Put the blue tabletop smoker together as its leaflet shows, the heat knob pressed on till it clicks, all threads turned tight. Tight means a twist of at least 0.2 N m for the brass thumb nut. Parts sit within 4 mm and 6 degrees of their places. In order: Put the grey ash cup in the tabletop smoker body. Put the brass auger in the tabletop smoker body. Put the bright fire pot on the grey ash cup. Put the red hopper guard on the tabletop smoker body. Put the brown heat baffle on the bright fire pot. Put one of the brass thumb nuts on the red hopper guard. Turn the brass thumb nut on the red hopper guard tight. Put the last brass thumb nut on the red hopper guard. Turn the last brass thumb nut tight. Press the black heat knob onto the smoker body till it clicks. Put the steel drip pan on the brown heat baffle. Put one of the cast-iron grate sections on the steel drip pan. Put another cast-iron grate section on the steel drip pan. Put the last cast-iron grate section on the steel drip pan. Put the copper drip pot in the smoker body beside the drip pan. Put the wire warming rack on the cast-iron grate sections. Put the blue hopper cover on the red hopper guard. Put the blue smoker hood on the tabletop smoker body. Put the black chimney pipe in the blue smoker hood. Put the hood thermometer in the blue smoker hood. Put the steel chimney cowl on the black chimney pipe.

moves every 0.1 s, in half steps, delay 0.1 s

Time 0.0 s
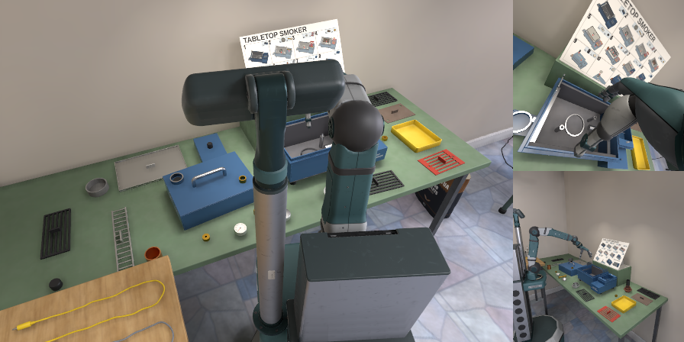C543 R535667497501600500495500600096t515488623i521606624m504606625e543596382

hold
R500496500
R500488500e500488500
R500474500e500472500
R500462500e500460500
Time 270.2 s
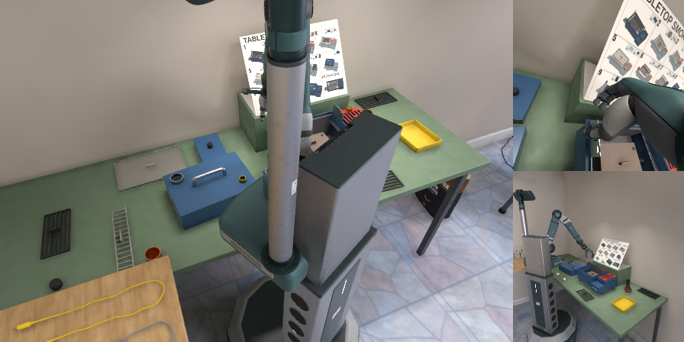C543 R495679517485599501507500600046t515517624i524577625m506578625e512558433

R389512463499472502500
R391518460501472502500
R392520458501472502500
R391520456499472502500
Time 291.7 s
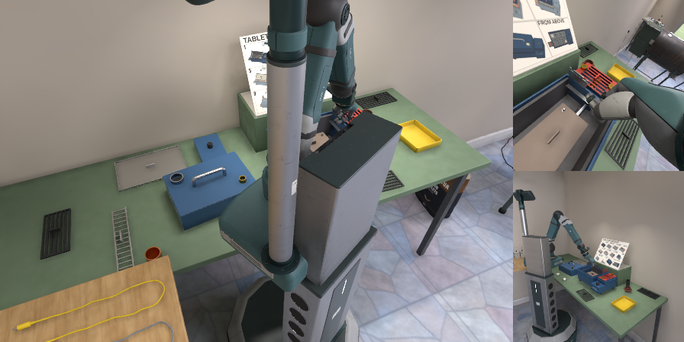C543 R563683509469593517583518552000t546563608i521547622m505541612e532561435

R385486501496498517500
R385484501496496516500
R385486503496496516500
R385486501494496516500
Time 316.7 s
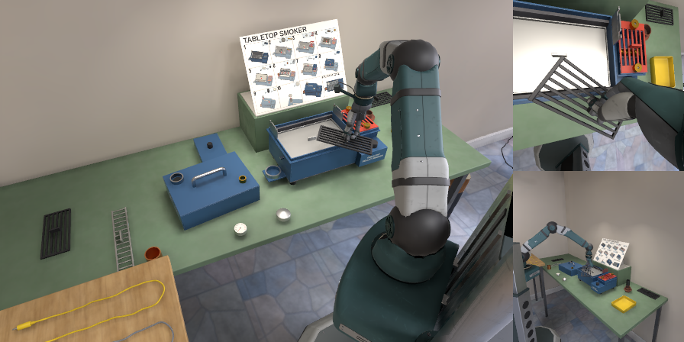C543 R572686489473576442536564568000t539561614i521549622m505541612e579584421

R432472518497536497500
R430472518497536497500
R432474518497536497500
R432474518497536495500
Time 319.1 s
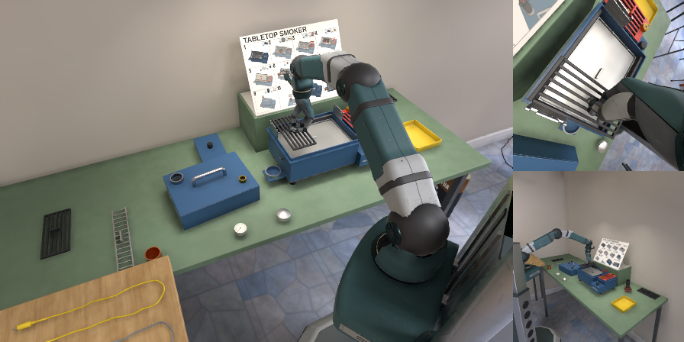C543 R524688502445580475581558508000t539561614i521549622m505541612e555600428

R493536498500498500500
R493534498
R495524497
R498516499
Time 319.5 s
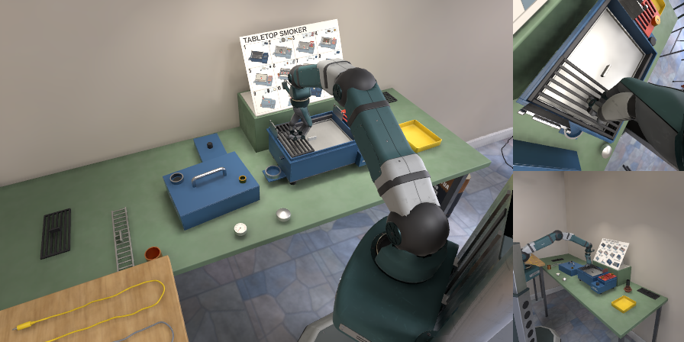C543 R523697502445580474581558509000t539561614i521549622m505541612e554604430

R500506500
hold
hold
Rt510481506i499497499
Rt513467508i499495498
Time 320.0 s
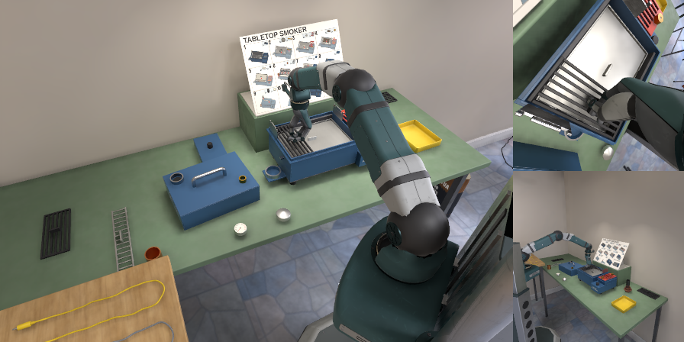C543 R523698502445580474581559509000t539561614i521549622m505541612e553605430

Rt514463508i499494498
R498502501t514479501
Rt513506494
R498500501t507518493i500500499
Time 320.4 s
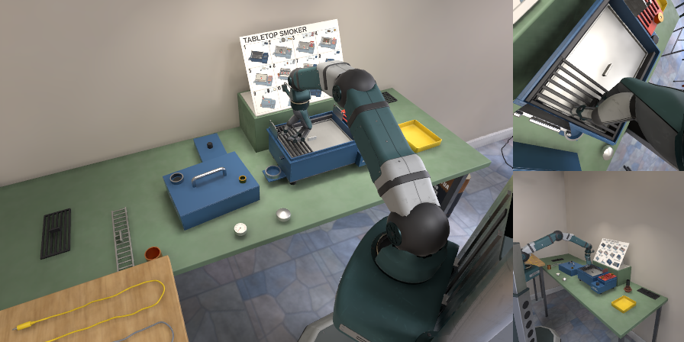C543 R523698501445580474581558509001t553527622i520545621m505541612e554605430

Rt502518495i501503501
Ri502506501
Rt498505499i503507502
Ri503508502
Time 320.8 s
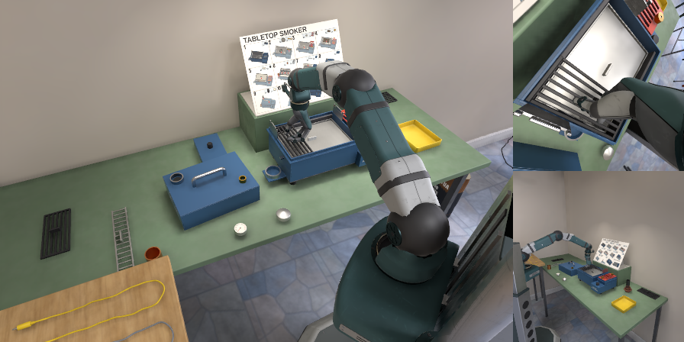C543 R523698501445580474581558509000t560544616i521546621m505541612e553605430

Ri502506503
Ri500503503
Ri497497500
R500502500i497493499
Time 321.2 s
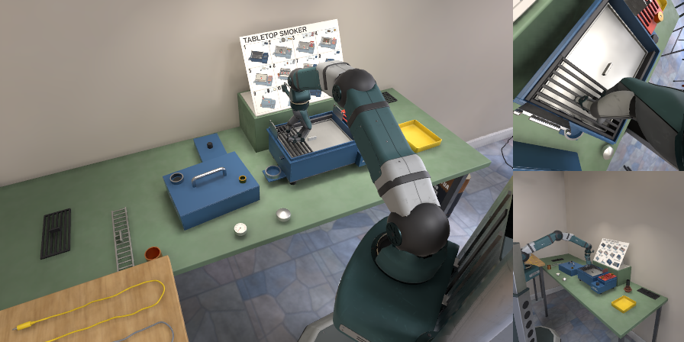C543 R523698501445580475581558509000t559547615i522552623m505541612e553604430

R501496496i498489496
R501472496t499499501i499493497
R502448491500502500500t496497503i500500499
R508442469501508498500t495496503i501504501
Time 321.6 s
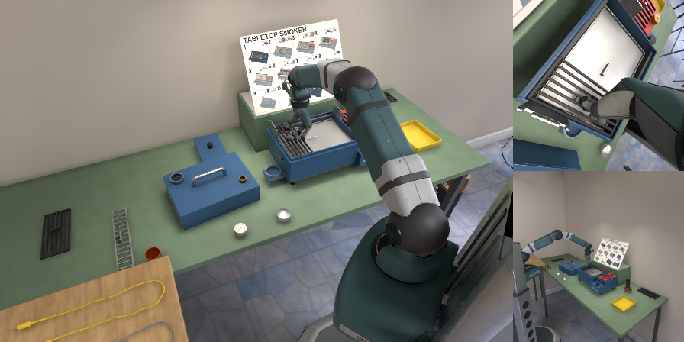C543 R523694501445580475581558509000t559546615i519542620m505541612e554603429

R514450441501516498500t495496503i501505501
R518480419503522497500t496497502
R520512410505524497500
R518524417503522497500
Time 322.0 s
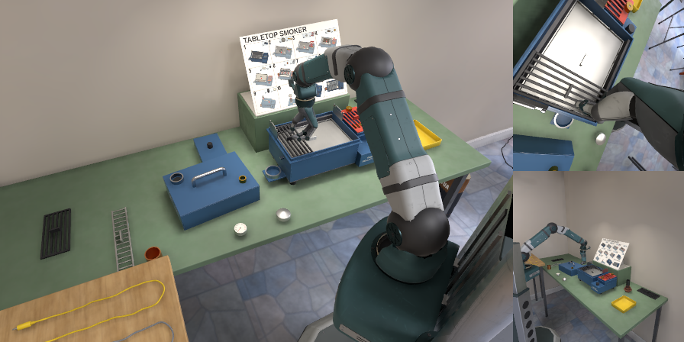C543 R527688485443581486582557498000t552542619i520547621m505541612e557583417

R514520434501518498500
R509512463
R503504487500502500500
hold
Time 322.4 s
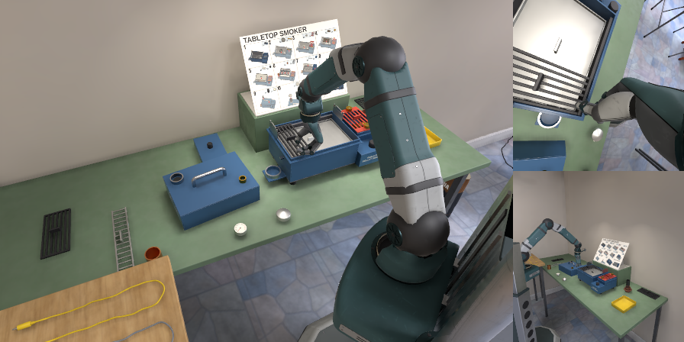C543 R529691476443582492582557492000t552542619i520547621m505541612e558578412

hold
Rt498509496
Rt495521489
Rt495520490
hold
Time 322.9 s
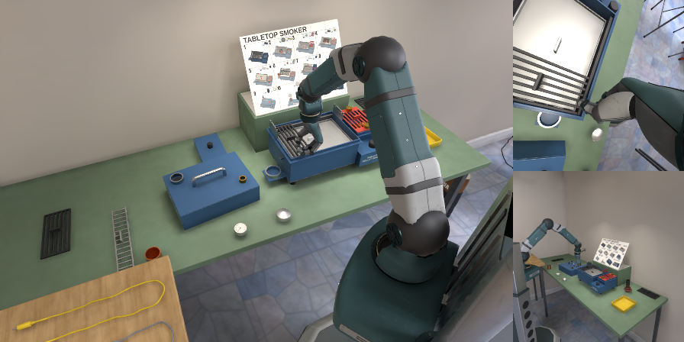C543 R529691476443582492582557492000t549555613i520547621m505541612e558578412

hold
hold
hold
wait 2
B497500497
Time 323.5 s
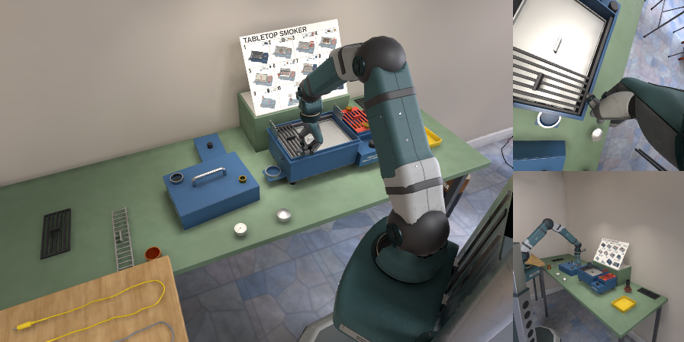C543 R529691476443582492582557492000t547563609i520547621m505541612e558578412

B489500487
R502500499 B478501473
R506498498 B467501460
R506498500 B457502449
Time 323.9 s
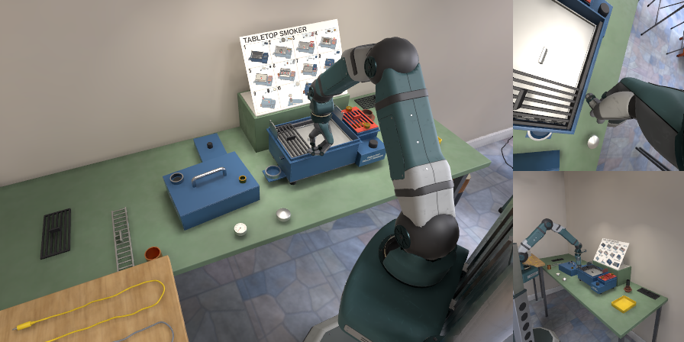C543 R541691476443582495582556488000t547563609i520547621m505541612e564578411

B449503439
B443504432
B439504428
R501500498 B438504426
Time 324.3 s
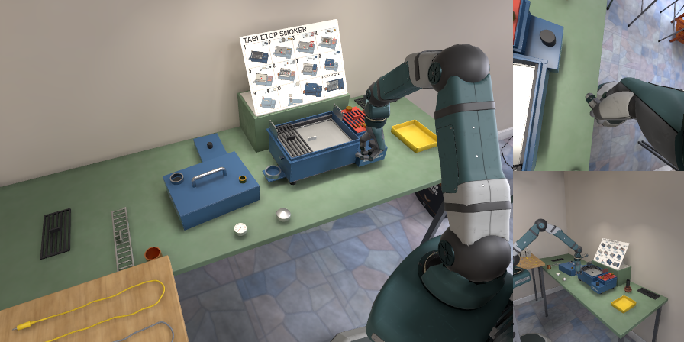C543 R584691469443582506578557472000t547563609i520547621m505541612e592578401

B439504427
B442504431
B447503437
B455502447
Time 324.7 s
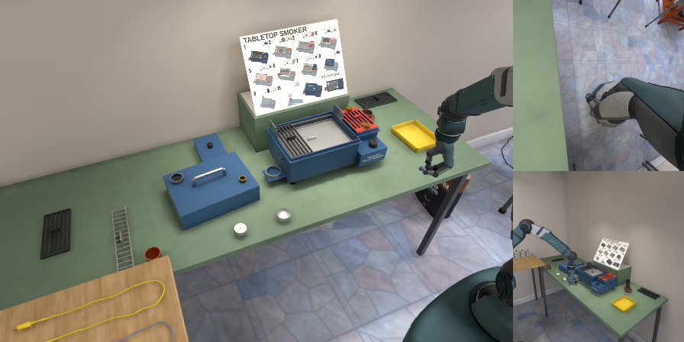C543 R631691450445582518570557456000t547563609i520547621m505541612e624578382

B465502458
R495500503 B475501470
B486501485
R495500503 B498501494
